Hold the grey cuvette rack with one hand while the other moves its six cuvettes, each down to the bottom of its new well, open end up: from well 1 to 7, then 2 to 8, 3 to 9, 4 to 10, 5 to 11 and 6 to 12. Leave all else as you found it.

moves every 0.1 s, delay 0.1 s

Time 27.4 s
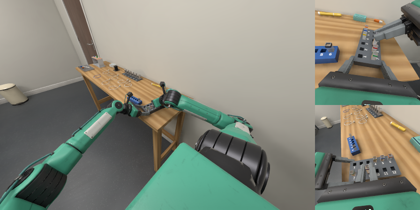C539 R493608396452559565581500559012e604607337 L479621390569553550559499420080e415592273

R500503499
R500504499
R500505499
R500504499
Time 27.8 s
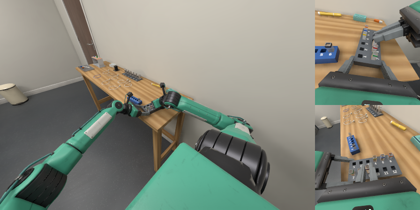C539 R493610396452559565581500559012e604608337 L479621390569553550559499420080e415592273

R500503498
R500503498
R500504499
R501505499e501499499
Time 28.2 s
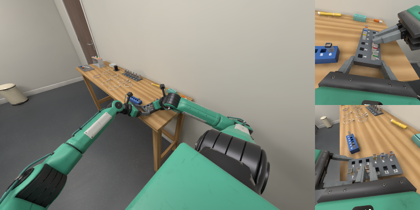C539 R493611396452559565581500559012e604609336 L479621390569553550559499420080e415592273

R501504499
R500503499
R500502499
hold
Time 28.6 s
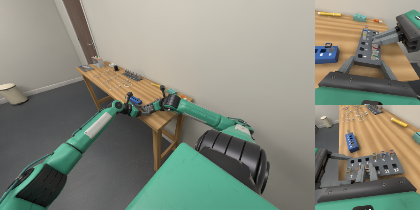C539 R493614396452559565581500559012e604610335 L479621390569553550559499420080e415592273

R500502499
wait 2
R500501499
R500500499500500499510
R500500499500500499507
R500497499
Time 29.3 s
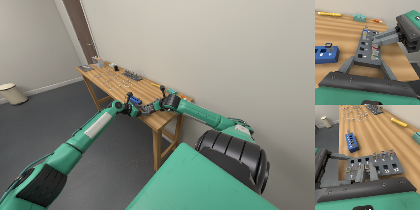C539 R493614396452559565581500559022e604610335 L479621390569553550559499420080e415592273

R500492498
R500487498
R500484499
R501484500
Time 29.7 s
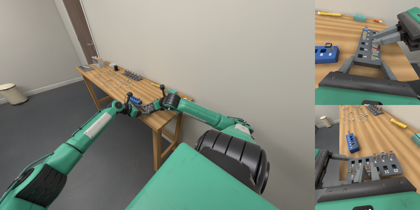C539 R493611396452559565581500559019e604609336 L479621390569553550559499419080e415592273

R506487504
R511493507
R513498508
R511500507
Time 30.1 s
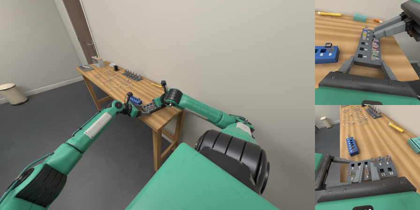C539 R496607398452559565581500559019e605607336 L479621390569553550559499420080e415592273

R507501503
R503501501
hold
hold
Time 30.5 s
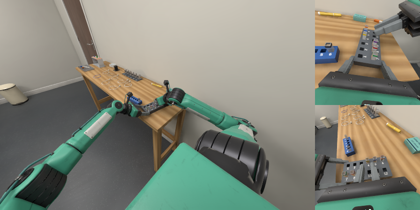C539 R499607401452559565581500559019e606608334 L479621390569553550559499420080e415592273

hold
R496502504e499496505
R492506511e496494510
R489509515e493496512
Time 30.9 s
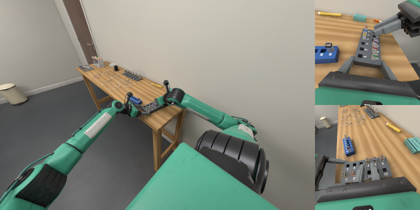C539 R498608401452559565581500559019e606607335 L479621390569553550559499420080e415592273

R489511514e491498511
R491509511
R494506506
hold
